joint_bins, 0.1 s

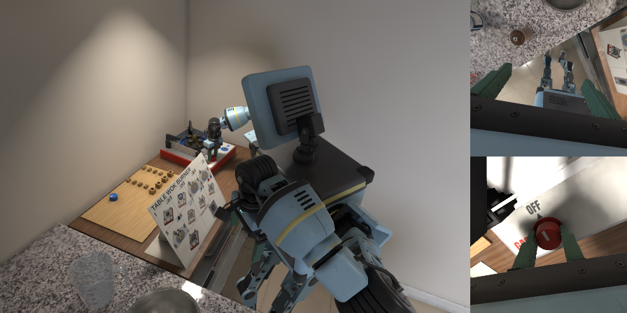R joints 82 133 -98 112 -86 64 46, 67 -653 969, 0 0 -100, -93 -37 0, 36. L joints 134 41 -83 113 125 -105 78, 326 166 1286, 0 0 -100, 0 -100 0, 110. Torso joints 504. Base. Camera 596 539 1825, -42 -73 -54, -89 44 10

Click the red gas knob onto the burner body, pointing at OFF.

128 128 128 127 129 129 127 118 128 128 128 128 128 128 128 255 128 128 128 128
